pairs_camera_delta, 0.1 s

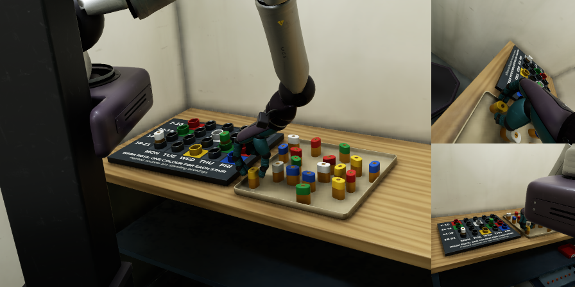R 87 63 1341, 9 92 39, -83 -15 54, 29, tips 15 25 124, 23 69 125, 7 69 125, -10 40 66, -22 39 60. Camera 629, -9 -92 -39

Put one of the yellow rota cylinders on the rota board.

position x=+0 y=+0 z=+0 rotation rx=+0.0 ry=-0.1 rz=-0.1 grip=-8 thumb thumb_x=+0 thumb_y=+5 thumb_z=+0 index index_x=+0 index_y=-4 index_z=+0 middle middle_x=-1 middle_y=-4 middle_z=+0 ring ring_x=+0 ring_y=+0 ring_z=+0 little little_x=+0 little_y=+0 little_z=+0
